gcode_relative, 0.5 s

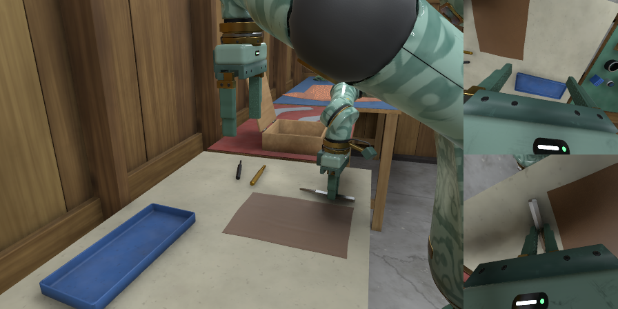R 377 -142 17, 0 0 -100, 14 99 0, 14. L 501 191 287, 0 0 -100, 0 100 0, 110. Base. Camera 303 711 423, 37 -87 -34, -92 -38 -2

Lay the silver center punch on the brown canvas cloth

T1 G91 G1 X32.7 Y50.1 Z41.7 A0.0 B0.0 C-27.4 S0.0
